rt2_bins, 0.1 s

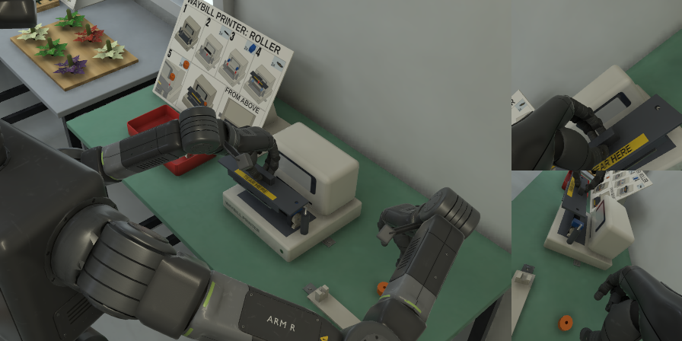R 501 -387 129, 0 1 -100, 57 82 1, 28, tips 15 17 124, 15 76 125, 7 44 74, -10 40 66, -21 39 59. L 510 -79 167, 18 -5 -98, -95 25 -19, 9, tips 15 -35 125, 24 -60 125, 6 -59 126, -10 -41 57, -22 -42 51. Base. Camera -303 -647 1052, 61 44 -66, 58 -81 -1

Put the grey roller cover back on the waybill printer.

0 128 128 128 128 128 128 180 128 128 128 128 128 128 128 128 128 128 128 128 128 128 128 133 126 124 128 128 128 255 128 128 128 128 128 128 128 128 128 128 128 128 128 128 128 128 128 128
